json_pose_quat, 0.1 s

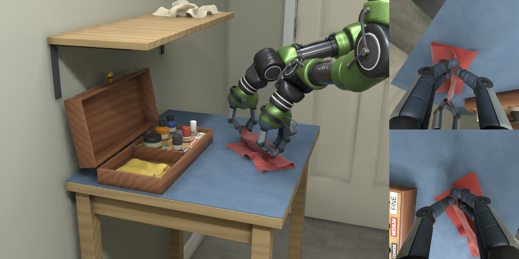R 402 -149 53, 5 -26 -96, -97 -26 2, 0, tips 0 -4 145, 12 2 146, -12 4 147. L 283 7 55, 7 -29 -95, 77 63 -14, 0, tips 0 2 143, 12 -1 146, -12 -4 147. Base. Camera 92 1270 559, 30 -90 -33, -95 -31 0
{"right": {"position": [0.402, -0.149, 0.053], "rotation": [0.091, 0.787, -0.602, 0.100], "gripper": 0.000, "thumb": [0.000, -0.004, 0.145], "index": [0.012, 0.002, 0.146], "middle": [-0.012, 0.004, 0.147]}, "left": {"position": [0.283, 0.007, 0.055], "rotation": [0.093, 0.416, 0.897, -0.119], "gripper": 0.000, "thumb": [0.000, 0.002, 0.143], "index": [0.012, -0.001, 0.146], "middle": [-0.012, -0.004, 0.147]}, "base": [0.000, 0.000, 0.000]}

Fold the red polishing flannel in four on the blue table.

{"right": {"position": [0.416, -0.138, 0.039], "rotation": [0.115, 0.801, -0.581, 0.094], "thumb": [0.000, 0.024, 0.127], "index": [0.012, -0.019, 0.134], "middle": [-0.012, -0.020, 0.134]}, "left": {"position": [0.298, 0.016, 0.042], "rotation": [0.086, 0.415, 0.895, -0.137], "thumb": [0.000, -0.021, 0.128], "index": [0.012, 0.019, 0.133], "middle": [-0.012, 0.021, 0.133]}}
